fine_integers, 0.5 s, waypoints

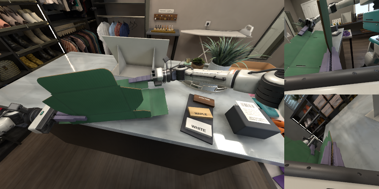R 576 59 114, 4 98 -21, 61 -19 -77, 4. L 384 252 66, 4 -99 -10, -100 -3 -7, 3. Base. Head 0 45. Camera 151 -1 432, 71 0 -70, 0 -100 0
57612,5857,11423,-17191,-5553,-5002,450,38387,25196,6609,12763,-13155,12403,278,0,0,0,13,7787

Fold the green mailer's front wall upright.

56235,6264,12261,-16530,-8998,-7254,0,38222,25354,5856,12851,-13087,12193,0,-1,3,1,9,7786
